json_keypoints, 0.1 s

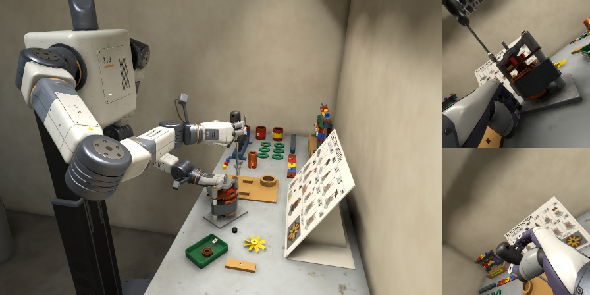R 492 63 327, 31 94 -15, 95 -31 2, 26, tips 15 23 124, 26 64 126, 6 65 126, -10 43 56, -22 41 51. L 464 91 17, 63 -12 -77, -76 13 -64, 0, tips 21 -44 80, 17 -50 125, 6 -44 74, -10 -41 66, -22 -39 60. Base. Camera 668 -846 644, -22 89 -39, 97 24 -1
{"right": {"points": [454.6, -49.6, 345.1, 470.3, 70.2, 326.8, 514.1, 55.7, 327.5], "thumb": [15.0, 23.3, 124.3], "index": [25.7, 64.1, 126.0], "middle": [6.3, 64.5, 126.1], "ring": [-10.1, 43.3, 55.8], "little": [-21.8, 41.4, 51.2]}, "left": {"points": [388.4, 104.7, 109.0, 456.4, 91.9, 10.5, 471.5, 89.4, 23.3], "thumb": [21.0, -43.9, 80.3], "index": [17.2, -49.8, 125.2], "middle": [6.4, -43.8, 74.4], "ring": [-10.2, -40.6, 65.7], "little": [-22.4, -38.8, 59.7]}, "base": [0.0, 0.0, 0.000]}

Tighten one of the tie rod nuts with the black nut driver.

{"right": {"points": [493.8, -56.2, 344.7, 480.2, 62.5, 325.9, 511.1, 62.1, 326.2], "thumb": [17.2, 50.4, 116.3], "index": [23.6, 55.1, 123.0], "middle": [5.5, 50.8, 120.6], "ring": [-10.2, 43.6, 55.5], "little": [-21.4, 41.4, 51.2]}, "left": {"points": [390.1, 105.9, 94.7, 455.1, 94.9, -6.0, 470.6, 92.2, 6.3], "thumb": [21.0, -44.0, 80.1], "index": [20.3, -33.8, 118.2], "middle": [6.5, -43.8, 74.3], "ring": [-10.2, -40.6, 65.6], "little": [-22.4, -38.5, 59.2]}, "base": [0.0, -0.1, 0.000]}
